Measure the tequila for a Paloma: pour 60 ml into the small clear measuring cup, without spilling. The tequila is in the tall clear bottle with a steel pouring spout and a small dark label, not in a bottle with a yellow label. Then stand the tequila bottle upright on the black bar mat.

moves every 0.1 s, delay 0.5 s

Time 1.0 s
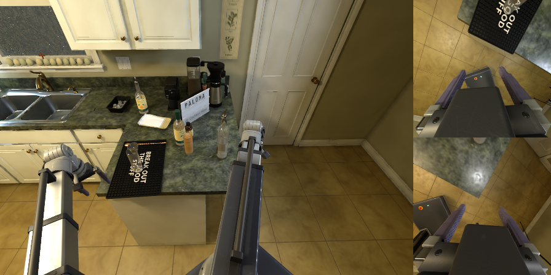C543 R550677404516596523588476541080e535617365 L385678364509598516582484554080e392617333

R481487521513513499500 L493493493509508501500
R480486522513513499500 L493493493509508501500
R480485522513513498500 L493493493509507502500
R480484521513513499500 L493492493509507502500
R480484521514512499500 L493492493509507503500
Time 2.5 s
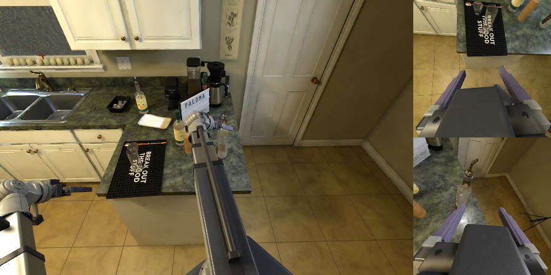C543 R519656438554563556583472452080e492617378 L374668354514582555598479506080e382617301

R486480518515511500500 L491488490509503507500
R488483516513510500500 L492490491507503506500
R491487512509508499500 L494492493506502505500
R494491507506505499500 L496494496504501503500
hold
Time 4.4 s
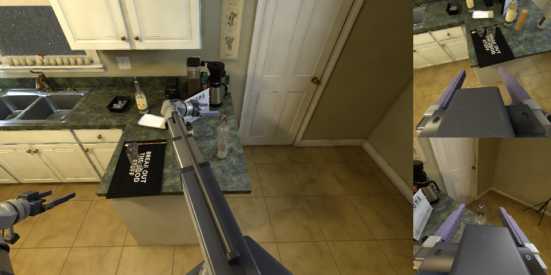C543 R506640455575537555560500420080e468617397 L367659346507567574600500491080e381617282

R500525500e501522501 L500525499e500522502
R500527499e501523501 L500527500e500523503
R500526499e501522500 L500526500e499522502
R500525499e501522500 L500525499e499522501
R500525499e501522500 L500526499e500522501
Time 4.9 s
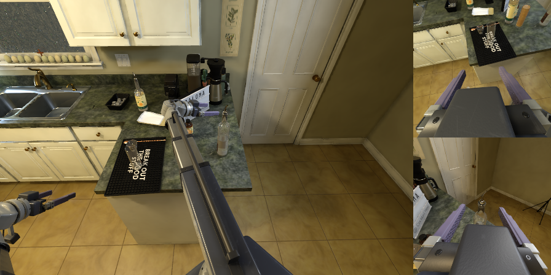C543 R506640455575537555560500420080e468615397 L367659346507567574600500491080e381615283

R500524499e500522500 L499525499e499522501
R500524500e500522500 L500524499e499522500
R499524500e500522500 L500524499e500522500
R500524499e500522500 L500524500e500522501
R500524499e500522499 L500525500e499522501
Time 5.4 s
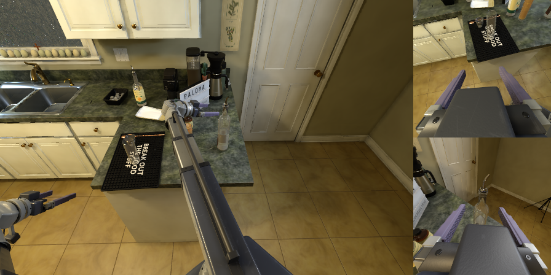C543 R506641455574539555560500420080e469615397 L367660346506568573600500491080e381615283

R500524499e501522500 L500525499e500522501
R500524499e500522500 L500525499e500522500
R500523499e500522500 L500524499e500522500
R500523500e500522500 L500524499e500522500
R500525500e500522500 L500525499e499522501
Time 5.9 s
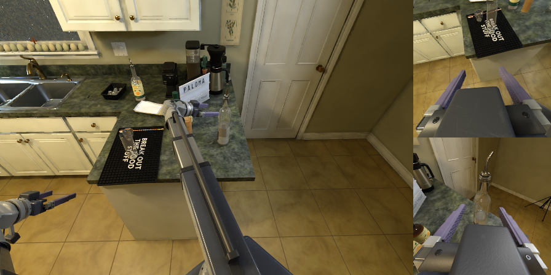C543 R506641455574539555560500420080e469615398 L367659346506568573600500491080e381615283

R500524499e500522500 L500525500e499522501
R500524499e500522499 L500525500e499522501
R499524499e500522500 L500525500e499522501
R500524499e500522500 L499524499e500522500
R500524499e500522500 L500524499e500522500
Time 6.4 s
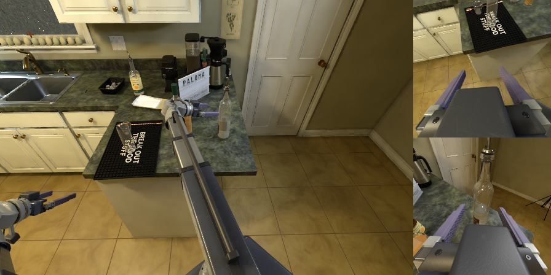C543 R506641456574539555560500420080e469615398 L367659346506568573600500491080e381615283

R500524500e501522500 L500525499e500522500
R500523500e500522500 L500524500e500522501
R500522499e500522499 L500523500e500522500
R500519499e500522499 L500520499e500522498
R500515499e499519499 L500516499e500519497
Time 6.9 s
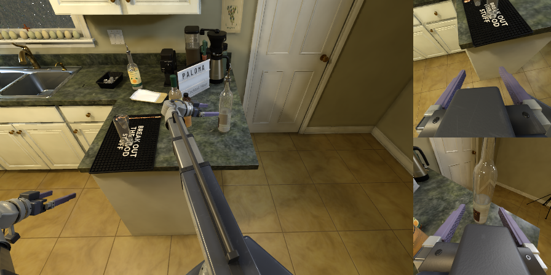C543 R506641455574539555560500420080e469615397 L367660346506568573600500491080e381615283

R500510500e500512500 L500510499e500512499
R500504500e500506500 L500504499e500506500
R500501499
R500499499
L500499500
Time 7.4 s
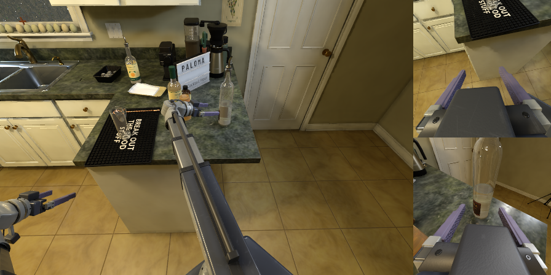C543 R506640455574537555560500420080e468615397 L367659346506567574600500491080e381615283

hold
hold
R507498503
R514497508501500499500
R522497514
R527497519
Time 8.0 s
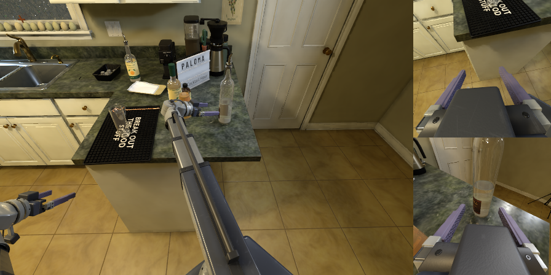C543 R506640455575537555560500420080e468617397 L367659346506567574600500491080e381617283

R530498521
R529498521
R525498518
R521498515
R516499511
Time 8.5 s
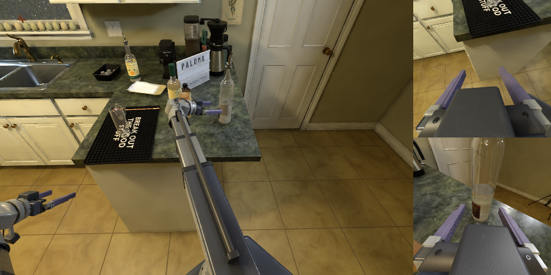C543 R512640459575536556560500420080e473617400 L367659346507567574600500491080e381617283

R511499507500499500500
R506498503
hold
hold
R499499499500500500460
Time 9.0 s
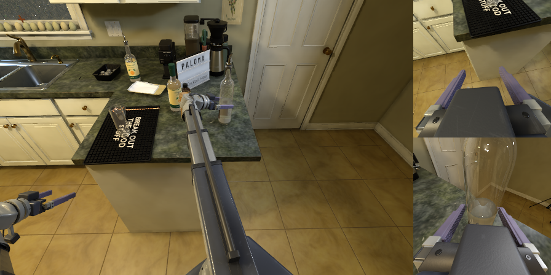C543 R526639470575536556559500420080e484617410 L367659346507567574600500491080e381617283

R499499499500500500460
R500499500500500500460
hold
R500498499500500500460
R500498498500500500460
R500498499500500500490
R500499499500500500490
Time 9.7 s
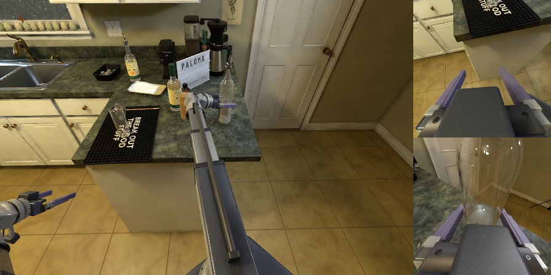C543 R529639472575536556560500420080e487617412 L367659346507567574600500491080e381617283

R500498499500500500490
hold
hold
hold
hold
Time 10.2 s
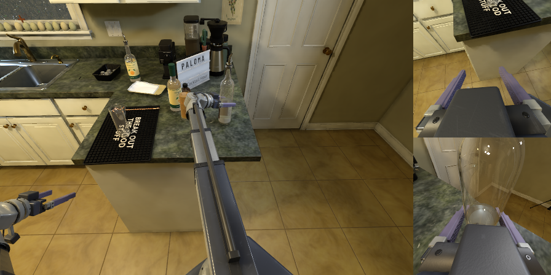C543 R529639472574536556560500420068e487617412 L367659346506567574600500491080e381617283

hold
R500496499 L500497499
R500489499e499491500 L500490499e500491500
R499480498e499483500 L500481499e500483500
R499474498e499478500 L499476498e500478500
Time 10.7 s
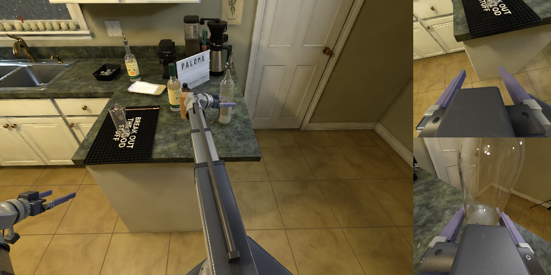C543 R529639472574536556560500420068e487617412 L367659346506567574600500491080e381617283

R499474498e499478500 L499477498e499478500
R499479499e499483500 L500482499e500483500
L500491499
hold
hold
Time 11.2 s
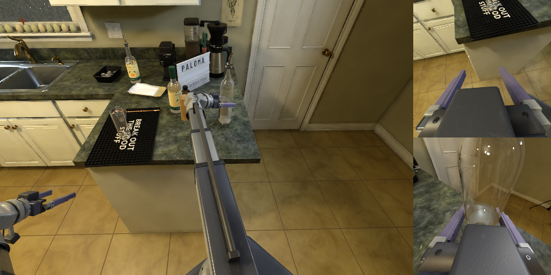C543 R529640471574536556560500420068e487618412 L367659346506567574600500491080e381618282

R489499493501498502500
R477501487502496504500
R462502481502494506500
R453503477503492507500
R449503474503492507500
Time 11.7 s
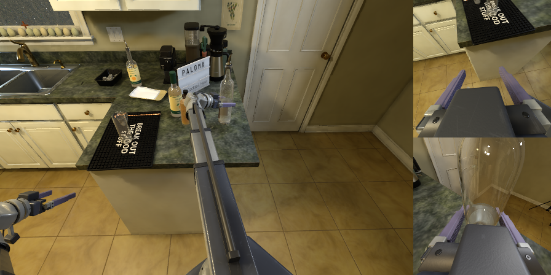C543 R529639472575536556560500420068e487617412 L367659346506567574600500491080e381617282

R449502472503492507500
R449501473503492507500
R449501473503492507500
R449501472502492507500
R450501472502491507500
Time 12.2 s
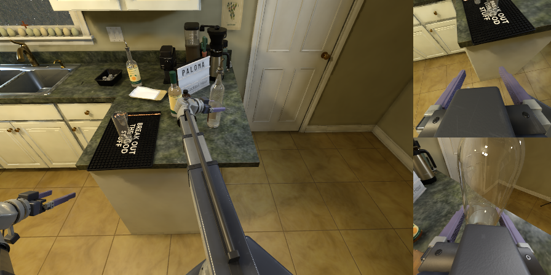C543 R512642464565539565568509427068e479617401 L367659346506567574600500491080e381617282

R450500472502491507500
R450500473502492507500
R448500473502491507500
R449500474502491507500
R449500474501491507500
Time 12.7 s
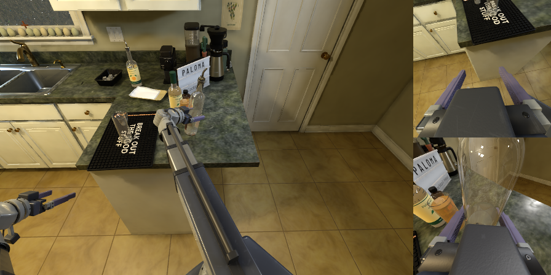C543 R485644449549543576576522438068e466617381 L367659346506567574600500491080e381617282

R447500475501491507500
R447500476501491508500
R447501478500490508500
R446501479499490508500
R445501480499491508500
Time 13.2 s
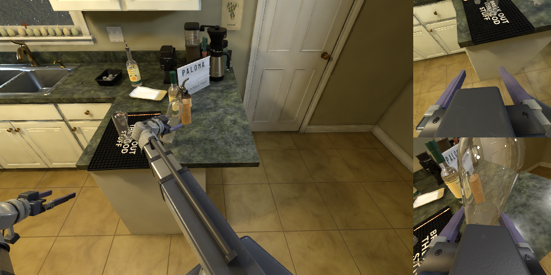C543 R458645435531544584581534452068e454617363 L367659346506567574600500491080e381617282

R444501482499491508500
R444501484498491508500
R444501486498491508500
R442502488497491508500
R444502490496492508500
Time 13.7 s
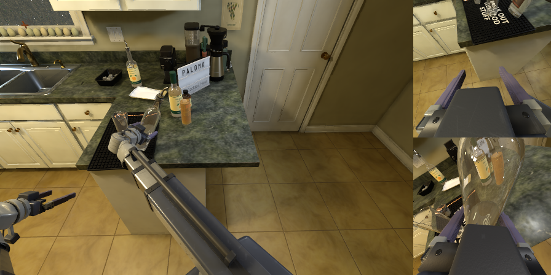C543 R429646423510546588583545467068e442617351 L367659346506567574600500491080e381617283

R443503492496492508500
R443503494495492508500
R443503497495493508500
R443503500494494508500
R444504503493494508500
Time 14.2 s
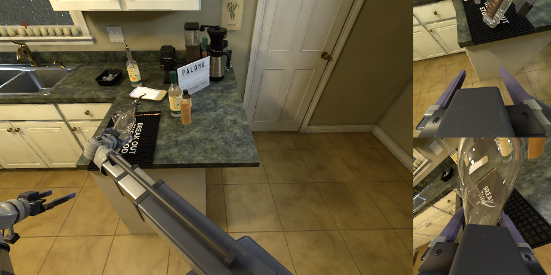C543 R398648416489549586580556478068e427617346 L367659346506567574600500491080e382617283

R445505507492495508500
R446506510491496508500
R447506515490497508500
R450507519488497509500
R454509524486498509500
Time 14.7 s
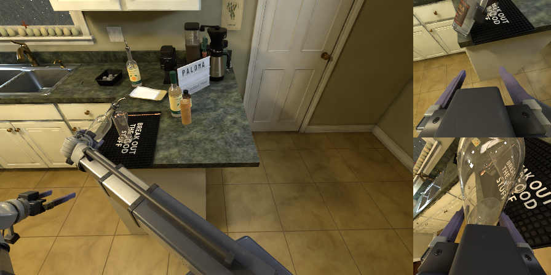C543 R367651414471554579574565483068e408617350 L367659346507567574600500491080e382617283

R458510527484500508500
R466511528483501507500
R473511527482501507500 L501498499
R483510522481501506500
R489509517481500505500
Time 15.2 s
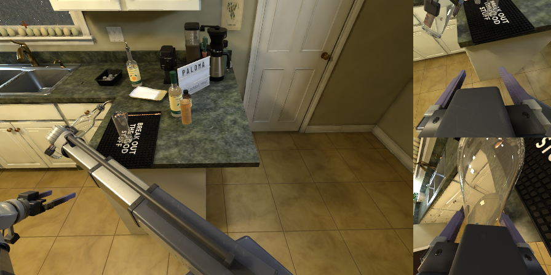C543 R339656422457562566565572475068e388617364 L367659346507567574600500491080e382617283

R495506511483500504500
R498503506486500503500
R501501501490500502500
R501499500492499502500
hold
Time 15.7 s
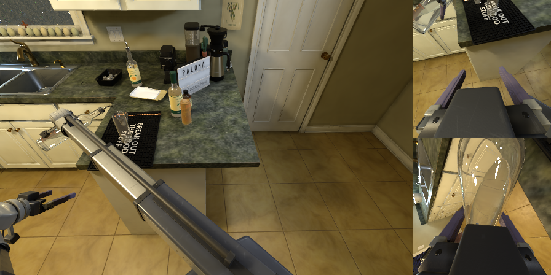C543 R322663436449574544555568451068e374617389 L367659346507567574600500491080e382617282

hold
hold
R502494498495500504500
R502490497491499508500
R502483499493499512500
